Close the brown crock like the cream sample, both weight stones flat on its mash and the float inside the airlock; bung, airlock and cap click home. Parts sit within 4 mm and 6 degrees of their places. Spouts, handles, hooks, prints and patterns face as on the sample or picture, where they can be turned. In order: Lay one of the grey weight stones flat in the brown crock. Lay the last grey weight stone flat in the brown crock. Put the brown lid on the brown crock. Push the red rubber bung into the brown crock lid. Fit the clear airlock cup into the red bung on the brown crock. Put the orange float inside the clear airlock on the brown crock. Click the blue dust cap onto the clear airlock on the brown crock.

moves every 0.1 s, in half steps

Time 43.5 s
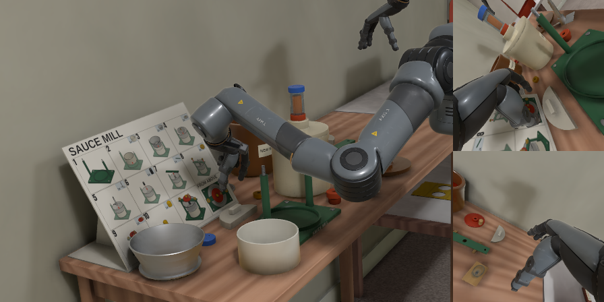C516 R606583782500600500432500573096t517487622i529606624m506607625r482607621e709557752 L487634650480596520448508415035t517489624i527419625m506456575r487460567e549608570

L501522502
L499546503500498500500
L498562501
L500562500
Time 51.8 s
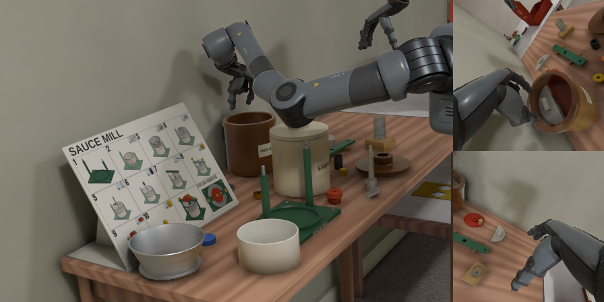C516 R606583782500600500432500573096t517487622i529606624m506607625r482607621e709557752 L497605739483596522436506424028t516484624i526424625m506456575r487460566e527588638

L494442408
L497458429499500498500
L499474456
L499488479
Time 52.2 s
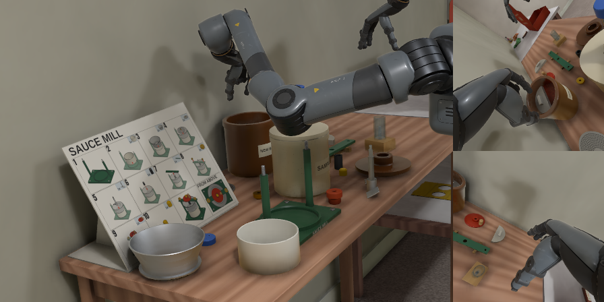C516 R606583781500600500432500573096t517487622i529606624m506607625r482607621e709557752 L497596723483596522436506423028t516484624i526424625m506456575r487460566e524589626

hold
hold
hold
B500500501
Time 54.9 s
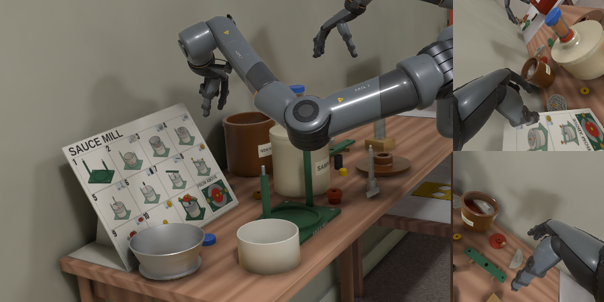C516 R570583766500600500416500554096t517487622i529606623m506607625r482607621e677557764 L479595681479596517457506410028t516484624i526424625m506456575r487460566e531588595

Lt500508501i501489501m500498515
L501500502t500518500i502481501m500482537
Lt501524498i502479499m500450545
R503500501 Lt501520497i502482497m500442531
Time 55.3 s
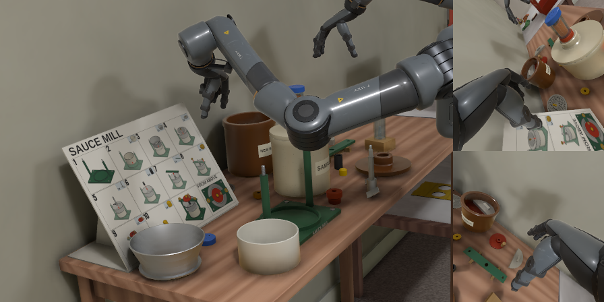C516 R570583766500600500416500554096t517487622i529606623m506607625r482607621e677557764 L480595682479596517457506410063t516501624i528404626m506438614r487460566e531588595

Lm500461511
Lt500505499m500479501
Lm500492500
hold
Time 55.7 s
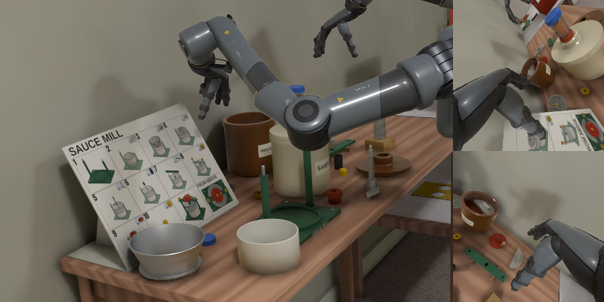C516 R571583766500600500416500554096t517487622i529606623m506607625r482607621e678557764 L480595682479596517457506410096t517513622i529394624m506394625r487460566e531588595

hold
Rm500497500
Rm500480498r501487501
Rm500453484r503461495
Ri500499500m500445461r505440469
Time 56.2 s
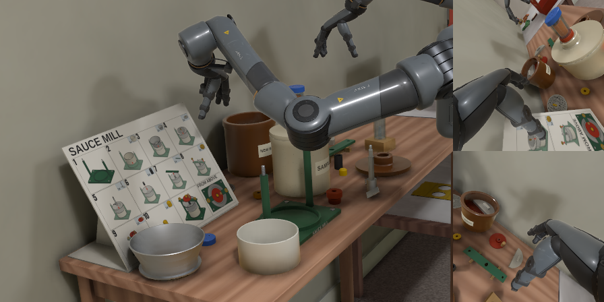C516 R571583766500600500416500554090t517487622i529606623m506582621r484589622e678557764 L480595682479596517457506410096t517513622i529394623m506393625r487460566e531588595

Rm500461456r504450452
Rm500485468r501476454
hold
hold
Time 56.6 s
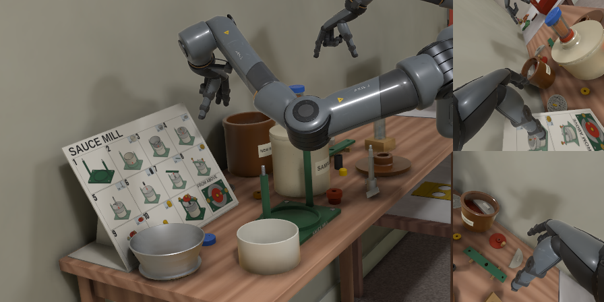C516 R571583766500600500416500554071t517487622i529605624m506544576r487540569e678557764 L480595682479596517457506410096t517513622i529394623m506393625r487460566e531588595

R496520512t500501500i500497501 L497510483499498498500t500499500i500503501m500501500
R489542528502502499500t500506502i499489502r500500499 L494524464498494497500t500494502i499511502m500506500
R483568545504502500500t500512502i498484501 L490540441498490492500t500489502i499515501m500511500
R478586557506504499500t500514501i499487500 L486552422497486490500t500485501i499512500m500511500
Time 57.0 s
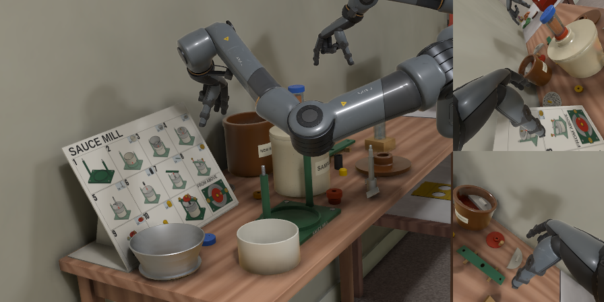C516 R568591772500600502416499555060t517493624i528594625m506544575r487540567e677560764 L479600674481597515461506408088t517507624i528405625m506399625r487460566e532591589

R478600565506504499500t500511500i499490500 L484560412496484489500t500488500i499509499m500511500
R477600567507504500500t500509499 L486560410496484489500t500491500i500504500m500511500
R479600566507504500500i500495500 L487560412496486489500t500496500i500505500m500510500
R481600565506504499500t500506500i500496500 L486560415494486490500t500495500m500505500
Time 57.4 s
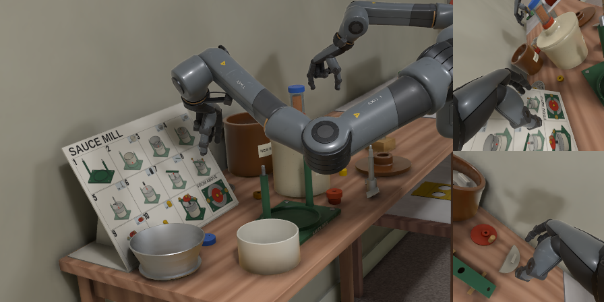C516 R564613786502600506418498557042t517506623i527584625m506544575r487540567e672568766 L476613655487599510473507404064t517494624i527414625m506413625r487460566e538596576

R480596563506504499500t500501500i500500499 L485560413494484490500t500498500i500501500m500500499
R481588558507504500500t500508500i499493499m500499499r500500499 L484560412494484490500t500490500i500504500m500503499r500500499
R486564543t500501500i500499500r500499500 L487556419494486490500t500498500i500501500m500502500r500500501
R491540528504502500500t500503500i500496500r500500499 L488548430493488492500t500494500i500504500m500504500r500500499
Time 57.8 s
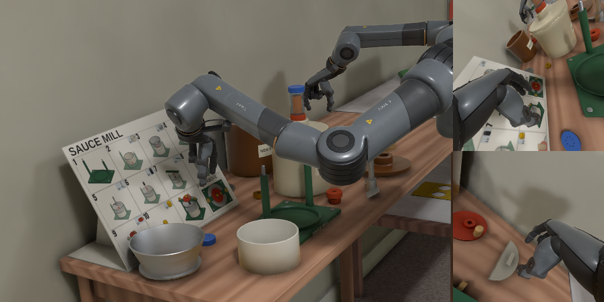C516 R560631798503600509419497559033t517512623i526579624m506544575r487540566e667577766 L473626636494600505484504401054t517487624i527418625m506417624r487460566e543599568

R497518514t500499500i500502500r500500501 L491534447494490494500t500503500i500499500m500500501r500500501
Rm500500501 L497522467498494497500m500499500
R500500500 L500510484499498498500
hold
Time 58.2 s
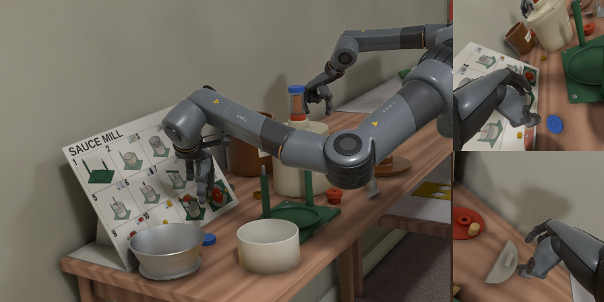C516 R559634800503599511420496559035t517511623i527581624m506543575r487540567e665578766 L472632628497600503489503401056t517489624i527417625m506417625r487460567e545599565

hold
Rr500500499 L498500501
hold
hold
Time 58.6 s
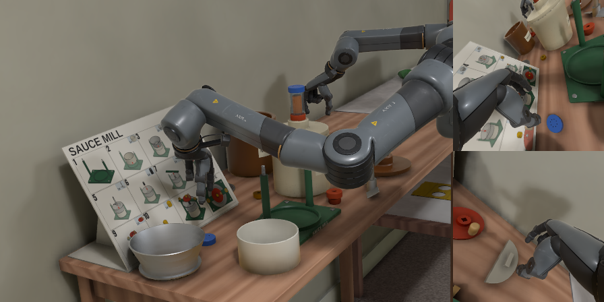C516 R559634800503599511420496559035t517511623i527581624m506543575r487540567e665578766 L471632628497600503489502401057t517490624i527417625m506416624r487460567e545599565

R500522500
R499546498 L502498499
R499562498
R500564500
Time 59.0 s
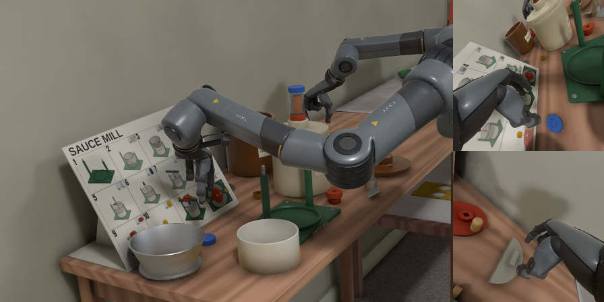C516 R559642800503599511420496559035t517511623i527581624m506543575r487540566e664581765 L472631628497600503489502401057t517490624i527417625m506416624r487460567e545599565

R502552499
R503534501 L500500500
R503516501
hold
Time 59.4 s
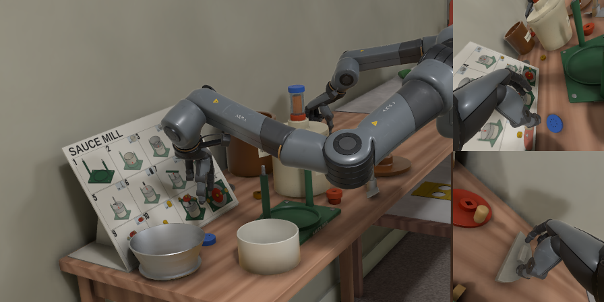C516 R559650800503599511420496559035t517511623i527581624m506543575r487540566e664584765 L472631628497600502489502401057t517490624i527417625m506416624r487460567e545599565

hold
R500500500t500503500i500497500
R500502500t500505500i500495500
hold
Rt500504500i500496500
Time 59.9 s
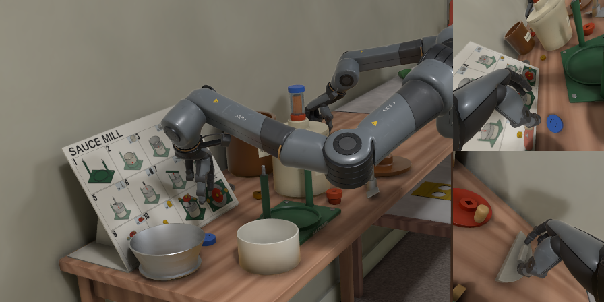C516 R559651800503599511420496559028t517515623i526576624m506543575r487540566e664584765 L472631628497600503489502401057t517490624i527417625m506416624r487460567e545599565

Rt500503500i500496500
Rt500503500i500496500
Rt500504500i500497500
Rt500504500i500496500
Rt499500500i500501500
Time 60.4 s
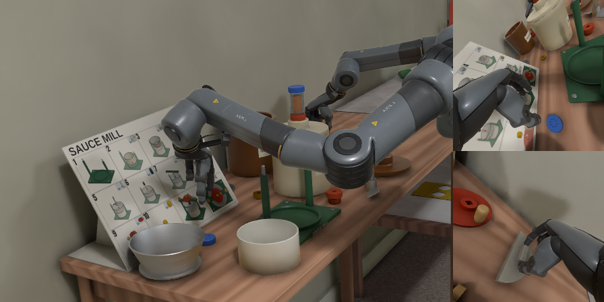C516 R559651800503599511420496559023t517519624i526572625m506543575r487540566e664584765 L472631628497600503489502401057t517490624i527417625m506416624r487460567e545599565

Rt500508499i499493499m500500498r500500499
Rt502517497i499484496m500500497r500500497
Rt502523495i498478494m500500497 L500500500
R500494500500504500500m500500497r500500497
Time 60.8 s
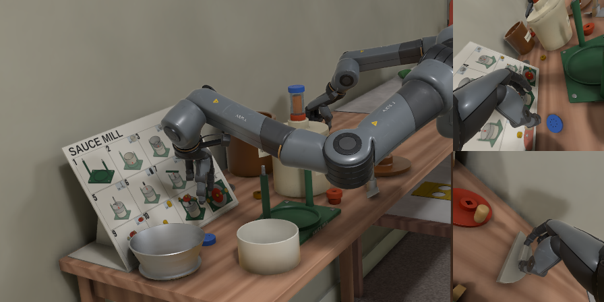C516 R559651800503599511420496559020t516521623i526571624m506543573r487540564e664584765 L472631628497600502489502401057t517490624i527417625m506416624r487460567e545599565

R502488499499508503500t503524494i498477493m500500497r500500497
R502486499499514503500t505524494m500500497r500500497
R502488496500520500500m500500497r500500497
R501488495498528501500t506524494m500500497r500500497
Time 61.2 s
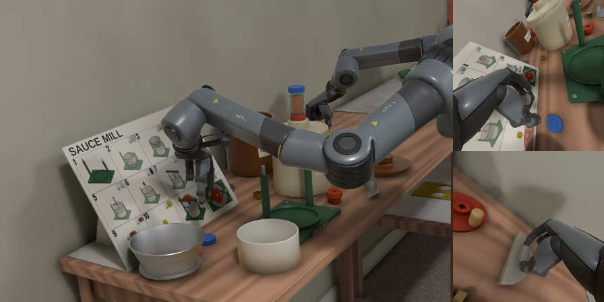C516 R560649799503599510426496567020t514521623i526570625m506544569r487540560e663584765 L472631628497600502489502401057t517490624i527417625m506416624r487460567e545599565

R504490495498534501500
R504490495498538501500m500500497r500501498
R503492493498538501500
R503494493498538501500
